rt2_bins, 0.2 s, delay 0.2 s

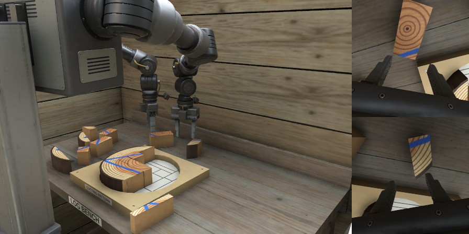R 590 -84 107, 0 0 -100, 24 -97 0, 57. L 597 108 107, -1 0 -100, -64 -77 0, 69. Base. Camera -458 -729 556, 80 53 -29, 55 -84 -1

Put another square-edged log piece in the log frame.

0 128 129 128 128 128 128 123 128 129 128 128 128 128 95 137 128 126
